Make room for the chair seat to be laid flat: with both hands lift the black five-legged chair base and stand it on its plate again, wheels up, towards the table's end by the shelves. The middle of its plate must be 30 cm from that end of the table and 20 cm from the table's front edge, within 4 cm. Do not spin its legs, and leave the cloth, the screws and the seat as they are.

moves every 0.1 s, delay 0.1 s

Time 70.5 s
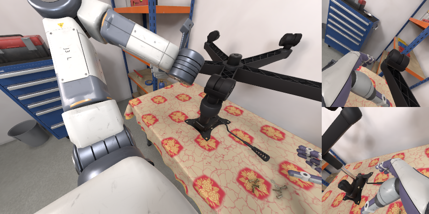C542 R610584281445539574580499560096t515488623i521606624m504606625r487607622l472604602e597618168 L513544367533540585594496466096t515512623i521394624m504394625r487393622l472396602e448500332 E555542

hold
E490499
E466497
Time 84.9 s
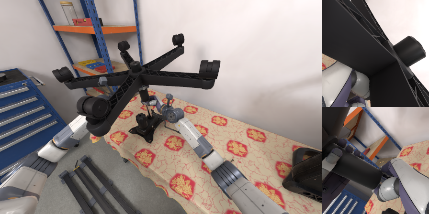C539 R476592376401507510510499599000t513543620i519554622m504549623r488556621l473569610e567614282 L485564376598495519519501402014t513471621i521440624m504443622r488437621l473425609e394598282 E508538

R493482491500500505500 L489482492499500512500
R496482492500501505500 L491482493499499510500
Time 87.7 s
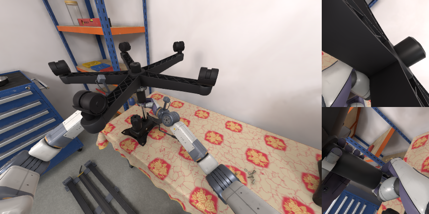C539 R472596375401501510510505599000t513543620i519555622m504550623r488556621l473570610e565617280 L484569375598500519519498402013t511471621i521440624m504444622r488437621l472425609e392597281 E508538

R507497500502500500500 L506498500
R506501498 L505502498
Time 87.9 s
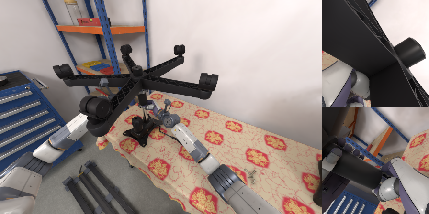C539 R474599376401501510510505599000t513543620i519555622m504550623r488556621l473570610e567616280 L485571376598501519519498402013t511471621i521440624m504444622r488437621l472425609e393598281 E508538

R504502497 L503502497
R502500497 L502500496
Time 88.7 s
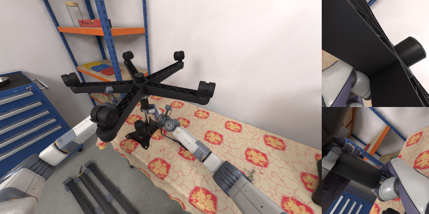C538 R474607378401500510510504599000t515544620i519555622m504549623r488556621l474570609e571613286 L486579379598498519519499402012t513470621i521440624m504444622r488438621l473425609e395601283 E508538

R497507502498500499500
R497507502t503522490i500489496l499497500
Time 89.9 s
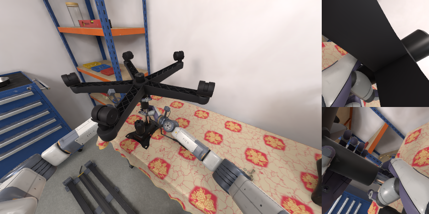C538 R473610379401501510510506599058t515511625i520588626m503581626r488584622l472595607e570612286 L487583379598499518518497402076t514500625i521406626m504411626r487407623l472401605e395601283 E508538

R500502502i501515499m501526500l500509496 L500501500t501512498m500483499r501487499l500492496
R500502502t500490498i501507499r499513499l499504498 L500501500i500497499r500495499l499496498
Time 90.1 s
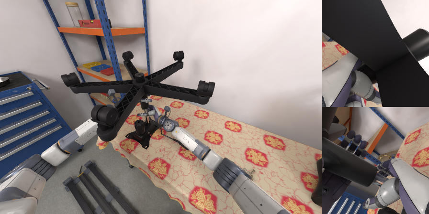C538 R473610379401501510510506599093t515493624i521602625m504600626r488603622l473602604e570612286 L487583379598499518518497402096t515509624i521395625m504398626r487396622l473397603e395601282 E508538

Rt500495499m500506499r500504499 Lm500496499
R502501502 L499501501
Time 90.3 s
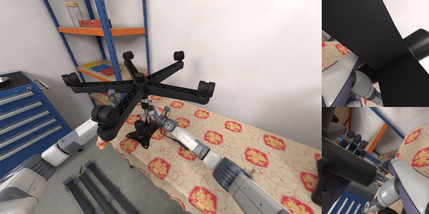C538 R473611379401501510510506599096t515489623i521604625m504606626r487606622l472604603e570612287 L487583379598499518518497402096t515512623i521395624m504395625r487394622l472395602e395601283 E508538

R509500501 L493503499
R517500499 L487506497
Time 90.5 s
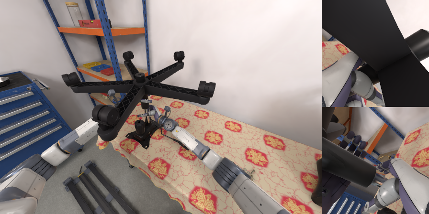C538 R475611380401501510510506599096t515488623i521604625m504606625r487607621l472604602e570612286 L486584379598499518518497402096t515512623i521395624m504394625r487394621l472395602e394600282 E508538

R524500500 L482509496
R527500501500500499500 L480510496500501500500
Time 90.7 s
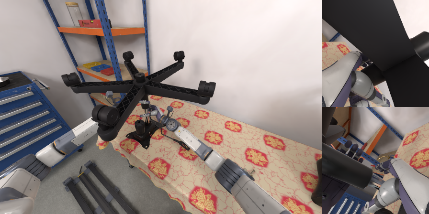C538 R479611380401501510510506599096t515488623i521604625m504606625r487607621l472604602e574613285 L482585378598499518518497402096t515512623i521395624m504394625r487394621l472395602e390597281 E508538

R528500502 L478512497
R533500504500499497500 L472515496500499502500
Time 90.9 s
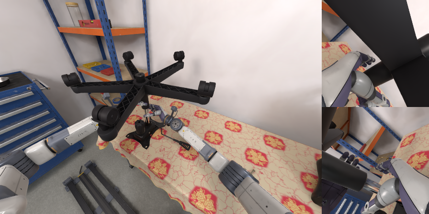C538 R485611380401502511511506599096t515488623i521604625m504606625r488607621l472604602e577614284 L478588377598499518518497402096t515512623i521395624m504394625r487394621l472395602e384585281 E508538

R541501507499499492500 L467520492499500504500
R547501512498500488500 L465524490498501507500
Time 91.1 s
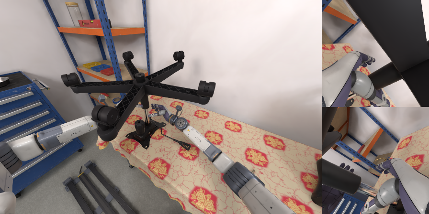C538 R494612381401507510510506599096t515488623i521604625m504606625r488607621l472604602e583612283 L471592376598501518518497402096t515512623i521395624m504394625r487394621l472395602e380577279 E508538

R548502515498500485500 L464524489498500510500
R546503517498499483500 L465524487498500512500
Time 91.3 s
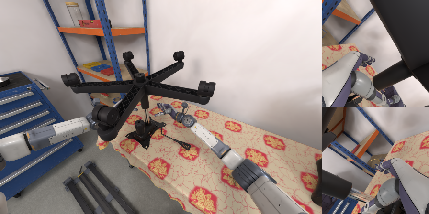C538 R504613385402518510511506599096t515488623i521604625m504606625r488607621l472604602e590607285 L463597373598508518519497402096t515512623i521395624m504394625r487394621l472395602e376571276 E508538

R542502517498499482500 L465522484498501513500
R535502516498500484500 L468517483498501513500
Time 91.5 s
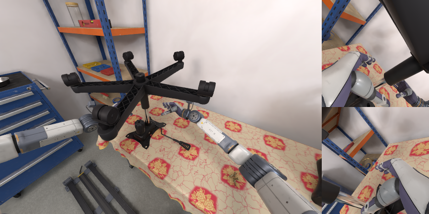C538 R513614388405530508511506599096t515488623i521604625m504606625r488607621l472604602e595601287 L456602370597517518519497402096t515512623i521395624m504394625r487394621l472395602e374567272 E508538

R527502513499500486500 L475511485498500512500
R516501508499500490500 L485506489498500508500
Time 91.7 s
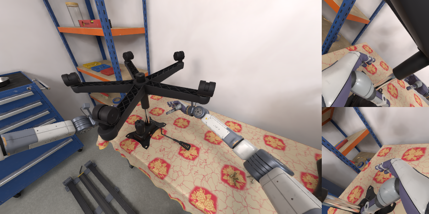C538 R519615391409540508511506599096t515488623i521604625m504606625r488607621l472604602e597597289 L450605367595526517519497402096t515512623i521395624m504394625r487394621l472395602e372563268 E508538

R508500504 L493503495499500504500
hold
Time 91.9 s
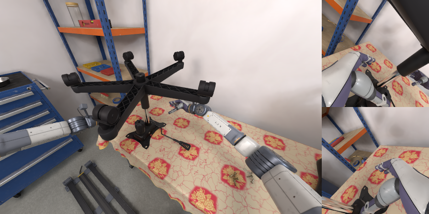C538 R521615392411544508512506599096t515488623i521604625m504606625r488607621l472604602e597595290 L448606365594529517519497402096t515512623i521395624m504394625r487394621l472395602e371562267 E508538

hold
hold
hold
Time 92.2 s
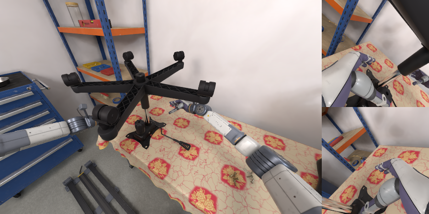C538 R521615392411544508512506599096t515488623i521604625m504606625r488607621l472604602e597595289 L448606365594530517519497402096t515512623i521395624m504394625r487394621l472395602e371562267 E508538

hold
L501499500
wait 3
L491494498500498501500
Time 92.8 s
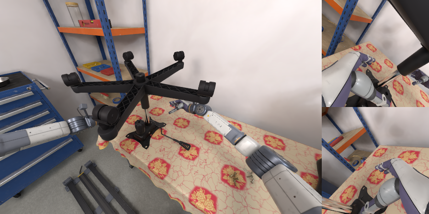C538 R521615392411544508512506599096t515488623i521604625m504606625r488607621l472604602e597595289 L448606365594530517519497402096t515512623i521395624m504394625r487394621l472395602e371562267 E508538

L480487495501495501500
L468482489501491501500
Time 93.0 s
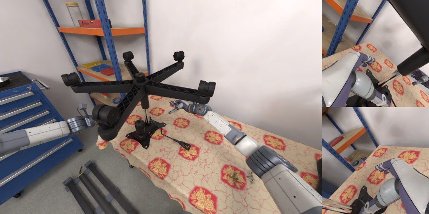C538 R521615392411544508512506599096t515488623i521604625m504606625r488607621l472604602e597595289 L446604365593530519521497402096t515512623i521395624m504394625r487394621l472395602e370561263 E508538

L461481484500488501500
L461483482500487502500
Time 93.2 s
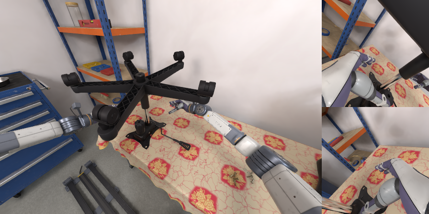C538 R521615392411544508512506599096t515488623i521604625m504606625r488607621l472604602e597595289 L439600362591531526528498404096t515512623i521395624m504394625r487394621l472395602e367558254 E508538

L465486482500488503500
L467488481499488503500
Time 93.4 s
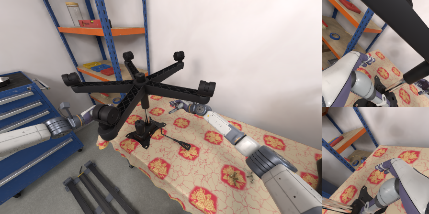C538 R521615392411544508512506599096t515488623i521604625m504606625r488607621l472604602e597595290 L430597359588533535537498407096t515512623i521395624m504394625r487394621l472395602e366557246 E508538

Re500500501 L466487480498487503500e498510454
L464485479497485503500e501512454
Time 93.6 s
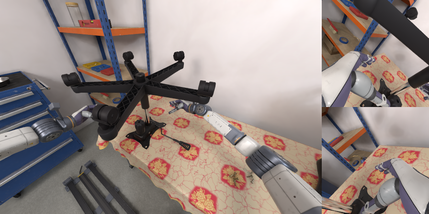C538 R521615392410544508512506599096t515488623i521604625m504606625r488607621l472604602e597595289 L423594355584535542546498411096t515512623i521395624m504394625r487394621l472395602e366558236 E508538

L462481481496485504500e503508459
L461475486496485505500
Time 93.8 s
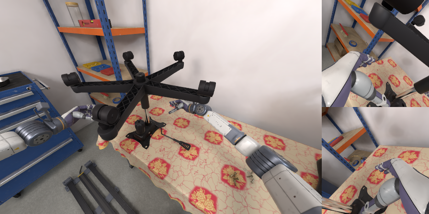C538 R521615392411544508512506599096t515488623i521604625m504606625r488607621l472604602e598595290 L415591351578538550555497417096t515512623i521395624m504394625r487394621l472395602e366560227 E508538

L462470492495486506500
L464467498495487506500
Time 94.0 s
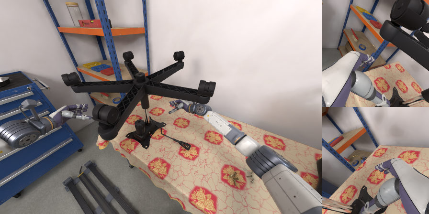C538 R521614392411544508512506599096t515488623i521604625m504606625r488607621l472604602e598595290 L406585348570543557564497423096t515512623i521395624m504394625r487394621l472395602e367560222 E508538

L465464503495488505500
L467462507496489505500
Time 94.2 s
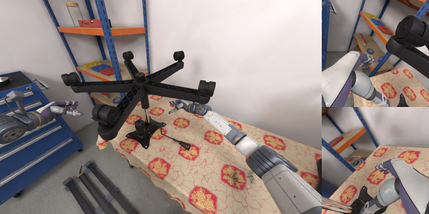C538 R521614392411544508512506599096t515488623i521604625m504606625r488607621l472604602e597595290 L398578348563548562571497430096t515512623i521395624m504394625r487394621l472395602e367559221 E508538

L470461510496491505500
L472461513496492505500
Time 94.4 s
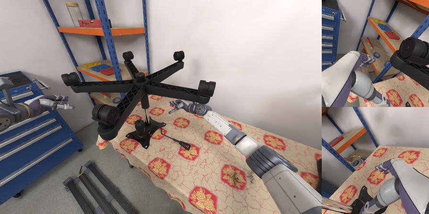C538 R521614392411544508512506599096t515488623i521604625m504606625r488607621l472604602e598595290 L391570350556552564576498436096t515512623i521395624m504394625r487394621l472395602e367558223 E508538

L473460515497492505500e497498525
L475462515497492504500e498501529
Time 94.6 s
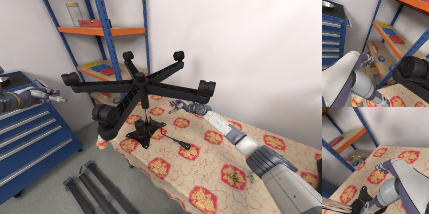C538 R521614392411544508512506599096t515488623i521604625m504606625r488607621l472604602e597595290 L385562353550556566580498440096t515512623i521395624m504394625r487394621l472395602e366557228 E508538

L479467514498494503500e498499527
L485475511498496503500
